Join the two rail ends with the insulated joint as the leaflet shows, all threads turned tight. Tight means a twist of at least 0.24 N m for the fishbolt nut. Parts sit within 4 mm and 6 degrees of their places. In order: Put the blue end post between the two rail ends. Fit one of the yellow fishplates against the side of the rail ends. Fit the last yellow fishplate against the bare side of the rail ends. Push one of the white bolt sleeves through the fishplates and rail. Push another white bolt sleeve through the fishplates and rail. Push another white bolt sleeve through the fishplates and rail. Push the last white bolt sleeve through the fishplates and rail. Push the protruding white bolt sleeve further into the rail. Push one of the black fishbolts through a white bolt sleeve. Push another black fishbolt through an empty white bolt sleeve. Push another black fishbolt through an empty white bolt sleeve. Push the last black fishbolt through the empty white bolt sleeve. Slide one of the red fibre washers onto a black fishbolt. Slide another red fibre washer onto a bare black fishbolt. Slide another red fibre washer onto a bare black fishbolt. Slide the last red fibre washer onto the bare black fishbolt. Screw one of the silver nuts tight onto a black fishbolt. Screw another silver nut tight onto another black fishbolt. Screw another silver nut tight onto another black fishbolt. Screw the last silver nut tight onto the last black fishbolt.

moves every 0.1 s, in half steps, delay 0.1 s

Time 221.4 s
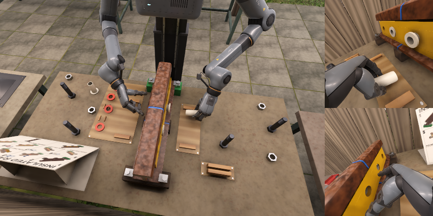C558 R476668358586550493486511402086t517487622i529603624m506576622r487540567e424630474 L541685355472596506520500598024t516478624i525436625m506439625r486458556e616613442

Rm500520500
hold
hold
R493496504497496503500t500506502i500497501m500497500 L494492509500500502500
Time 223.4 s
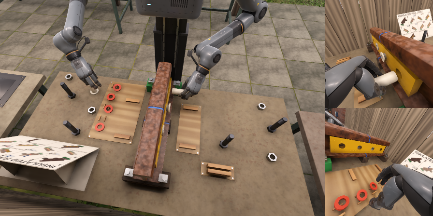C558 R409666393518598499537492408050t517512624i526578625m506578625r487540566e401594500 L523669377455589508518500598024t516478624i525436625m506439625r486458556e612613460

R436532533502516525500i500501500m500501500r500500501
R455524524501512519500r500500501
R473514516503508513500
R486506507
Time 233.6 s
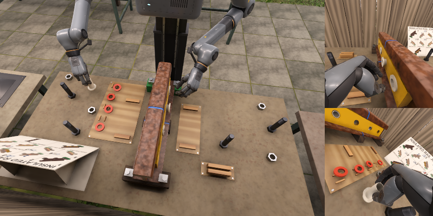C558 R397674402500600500528500404023t516527623i525567625m506566624r487541557e405593505 L519666379436577499499500600020t517472624i525435625m506435625r487460567e602614474

R518488488499490498500 L500484477500502508500t500513500i501487500m500487500
R535478476497482495500 L501472457500504516500t500516500i502484500m500484500
R553468464494474490500 L501460438502506523500t500515500i501486500m500486500
R568458453493466488500 L499446421503508530500
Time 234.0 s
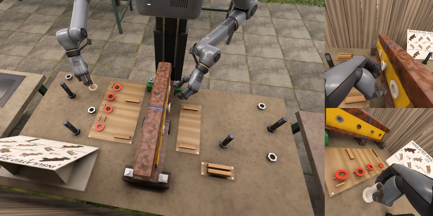C558 R401671399502600499534498406023t516527623i525567625m506566624r486543556e403592503 L518662374431572500500500600043t517483624i526423625m506423625r487460567e606615468

R575450447493460488500 L497440413504508534500
R578448446493458486500 L497438408503508536500
R578448446493458486500 L497436408501508535500
R580448444493462486500 L496436410501508535500
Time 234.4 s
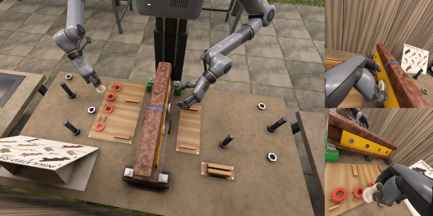C558 R416662388512599495558489419023t516527623i525567625m506566624r486543556e395592494 L517649356416554507507498600061t516492624i527415625m506415625r487460567e618610444

R583448443494466484500 L496438412503508536500
R586446439496474483500 L498444417504508532500
R589444434501484482500 L500452426501506527500
R592444433503496482500 L501464447501502519500
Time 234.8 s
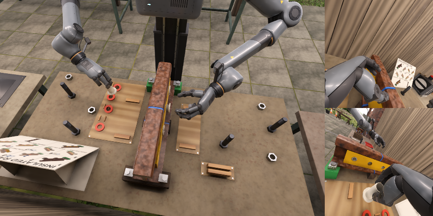C558 R435650376524597495575479437023t516527623i525567625m506566624r486543556e390597478 L516636338406531513514499599062t516493624i527415625m506415625r487460567e625594416

R591446434505508481500 L500476469501502513500
R590448438509522480500 L501488490
R590450438515534481500e516538436 L500494498
R586454439517544482500e527546443
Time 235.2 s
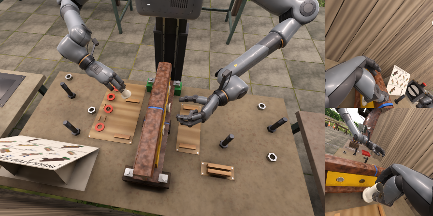C558 R454639362536593499569472433023t516527623i525567625m506566624r486543556e389603461 L516630330403521515515500599062t516493624i527415625m506415625r487460567e623585404

R581458440519550480500e541556446
R578462444521556481500e557564446
R578462446523558481500e573568440
R578460446521558481500e585566433
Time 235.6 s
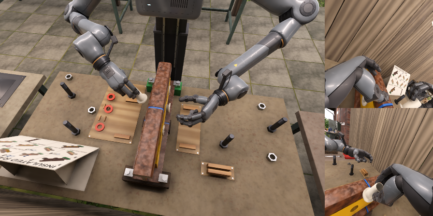C558 R473630349547588499539478410023t516527623i525567625m506566624r486543556e397614448 L516630330403521515515500599062t516493624i527415625m506415625r487460567e623585405

R575460447521558483500
R568466453520552487500
R555472460516542487500
R538482473511530490500
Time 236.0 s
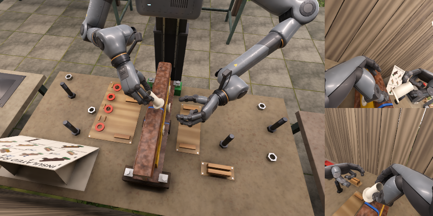C558 R489622338555583492499491400023t516527623i525567625m506566624r486543556e415625432 L516630330403521515515500599062t516493624i527415625m506415625r487460567e623585405

R522488485505518495500
R508494494502508499500
hold
hold
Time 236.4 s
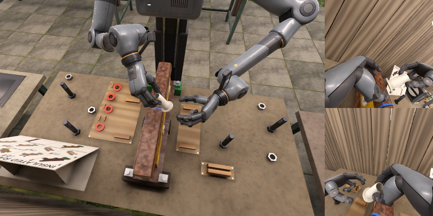C558 R495619334557581488483497401023t516527623i525567625m506566624r486543556e423627426 L516630330403521515515500599062t516493624i527415625m506415625r487460567e623585405

hold
L491494502t500499500i500502500m500503500
L478488505500500502500t500497500i500504500m500505500
L463480507m500505500
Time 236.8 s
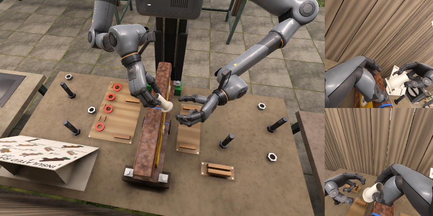C558 R495619334557581488483497401023t516527623i525567625m506566624r486543556e423627426 L515629330403521515515500599060t516492624i527415625m506416625r487460567e623586405

L453476507501500504500i500504500m500505500
L450484508t500497500i500505500m500505500
L452498509m500505500
L461506507t500497500i500505500m500505500
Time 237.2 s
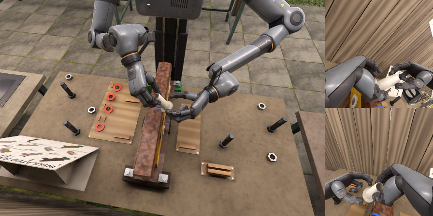C558 R495619334557581488483497401023t516527623i525567625m506566624r486543556e423627426 L505626332403519515515500599051t517489624i526421625m506422625r487460567e620596407

L472508503t500497500i499506500m500505500
L487506503t500496500i499506500m500505500
Lt500496500i499506500m500505500
L500500500t500495500i499506500m500505500
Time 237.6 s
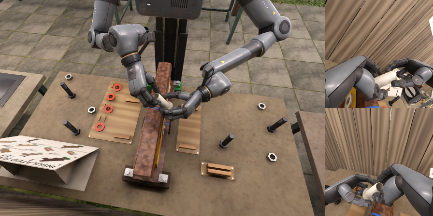C558 R495619334557581488483497401023t516527623i525567625m506566624r486543556e423627426 L500627332403519515515500599040t517485624i526428625m506429625r487460567e615606410

Lt500495500i499506500m500505500
Lt500494500i499506500m500505500
Lt500494500i499507500m500505500
Lt500493500i500502500m500505500
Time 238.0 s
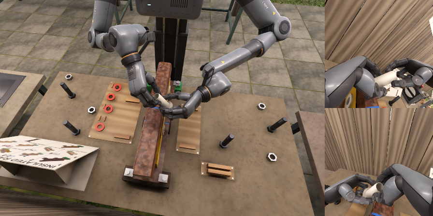C558 R495619334557581488483497401023t516527623i525567625m506566624r486543556e423627426 L500627332403519515515500599028t517479624i525434625m506435625r487460567e615606410

Lt500498499i500501499m500506499
Lt501494499i500506499m500502499r500500499
Lt501487497i499510498m500505498r500500497
R500500500t502511497i499493498m500495498 Lt502480495i499512497m500507496
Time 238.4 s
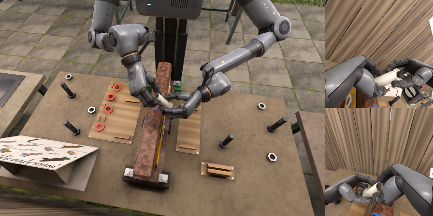C558 R495619334557581488483497401023t516527623i525567625m506565624r486543556e423627426 L500627332403519515515500599026t517478624i525435626m506437625r487460566e615606410

Rt501504499i500498499m500498499 Lt502479495i499512496m500508496r500500497
Rt500499500i500501500m500501500 Lt502479495i499513496m500509496r500500497
Ri500502500m500502500 Lr500500497
Rt500499500i500502500m500502500 Lr500500497
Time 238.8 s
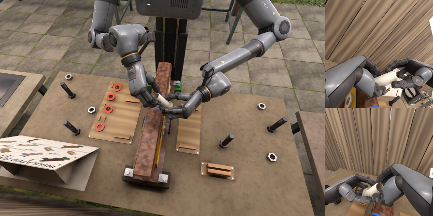C558 R495619334557581488483497401026t516525624i525568625m506566624r486543556e423627426 L500627332403519515515500599024t516477624i525436625m506437624r487460563e615606410

Rt500498500i500503500m500503500 Lr500500497
Rt500495500i501506500m500506500r500499502
Rt500488500i501510500m500511500r500499505 Lr500499497
Rt500485500i501514500m500515500r500497507
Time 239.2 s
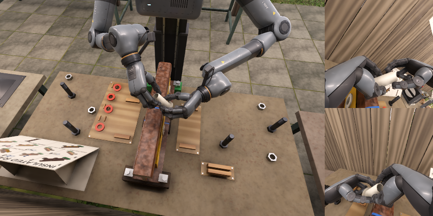C558 R495619334557581488483497401037t516520624i526574625m506573624r487542558e423627426 L500627332403519515515500599024t516477624i525436625m506437624r487459559e615606410

Rt500483500i502516500m500517500r500498507
Rt500483500i502518500m500518500r500499505 Lr500499499
Rt501484500i502518500m500518500r500500503
Rt501486499i501514500m500515500r500500502
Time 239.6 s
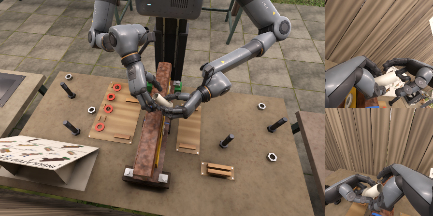C558 R495619334557581488483497401074t516502624i528592625m506592625r487540565e423627426 L500627332403519515515500599024t516477624i525436625m506437624r487458557e615606410

Rt500491499
hold
hold
R500498500t500499500
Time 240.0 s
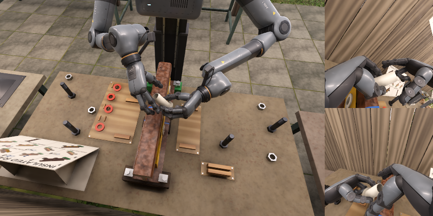C558 R495619334557581488483497401096t517490623i529601625m506604625r487540566e423627426 L500627332403519515515500599024t516477624i525436625m506437624r487458557e615606410

R493490502
R484480504i500502499 L502500500
R471472507500500498500 L513504499
R462470513 L524508496
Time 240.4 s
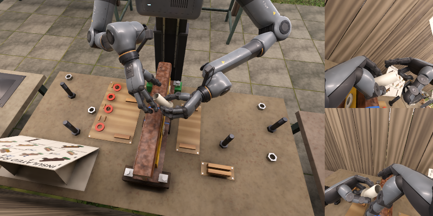C558 R491615335558581488483498401096t517490623i528600625m506604625r487540566e421626426 L501627332403519515515500599024t516477624i525436625m506437624r487458557e616604409

R456490518501500494500 L535508486498500491500
R455514522501500490500 L537506476497502479500
R447540530501500488500 L526496470494502466500
R439556536502500486500 L513486464492502457500e501480482
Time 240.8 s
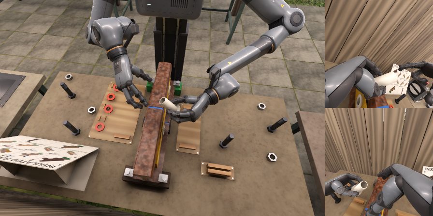C558 R483616338562578489483499401095t517490623i528599626m506604625r487540566e418627432 L508629329406529515516500599024t516477624i525436625m506437624r487458557e620596406

R438570542503500482500 L507480456491502446500e492478467
R442582543503500480500 L507482448489500439500e486468451
R459592539503500478500 L509500440489500439500e476472442
R477600535505500479500 L509524438490500442500
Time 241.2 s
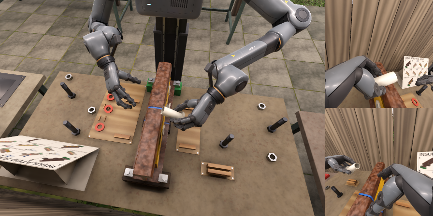C558 R470634348573567490483504401095t517490623i528599626m506604625r487540566e415628460 L511628317428569512518500598024t516477624i525436625m506437624r487458557e617589396

R498604531505500481500 L509552440491500452500
R516606527503500482500 L510576443494500466500t504479495i499513496m500508497r500499499
R525602523502500484500 L511592449496500476500
R528598521504500484500 L510600453496500483500
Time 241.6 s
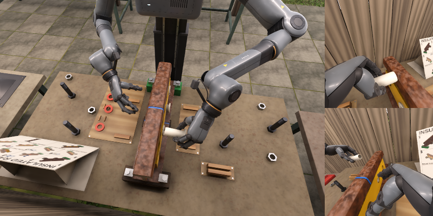C558 R473656354582557492484508402095t517490623i528599626m506604625r487540566e419629471 L514644305450586509518500598024t517477624i525436625m506437624r486457556e608592387

R524582519503500486500 L509600457497500487500
R521562514501500490500 L506594460497500489500
R525538506 L497576472498500491500e459526483
R531522500500500498500 L488558482498500493500e462520486
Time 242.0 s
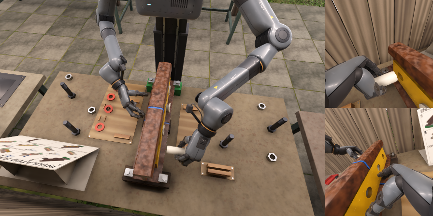C558 R478669357586550493485511402095t517490623i528599626m506604625r487540566e421630472 L515663297458591509519499598024t517477624i525436625m506438624r486457556e598599383

R532508498 L480534491
R524502496 L475520500
R519500499i501505498 L483508504500498500500
Ri501506498
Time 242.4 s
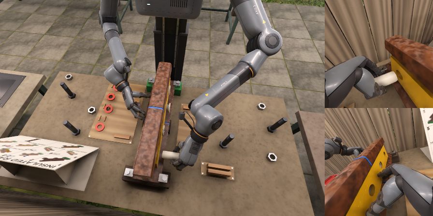C558 R481671357586550491484511402095t517490623i528599626m506604625r487540566e425631472 L510668296460591508519500598024t517477624i525436625m506438624r486457556e593602381

hold
R515500498i501507498 L507502498
hold
Ri501506498
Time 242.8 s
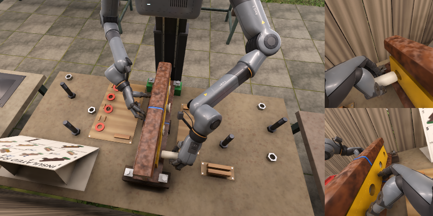C558 R482671357586550491483511402096t517490623i529604624m506604625r487540566e426631472 L510668296460591508518500598024t517477624i525436625m506438624r486457556e593602381

hold
L505502497
L503502497
Ri500500499
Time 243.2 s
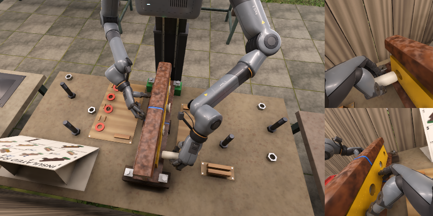C558 R482671357586550491483511402096t517490623i529607623m506604625r487540566e426631472 L511668296460591507518500598024t517477624i525436625m506438624r486457556e593602382

Ri500499500
R513498497
Ri500497501 L500502500500500502500t502479495m500507498
Ri500496502 L493506504500498506500
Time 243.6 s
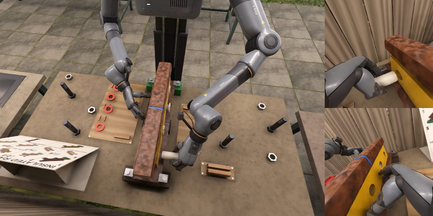C558 R482671357586550490483511402096t517490623i529607623m506604625r487540566e426631472 L510668295460591507518500598024t517477624i525436625m506438624r486457556e593602381

L486506507502498507500
L483504504
Ri500496501 L483502502
Ri500495502 L487502503
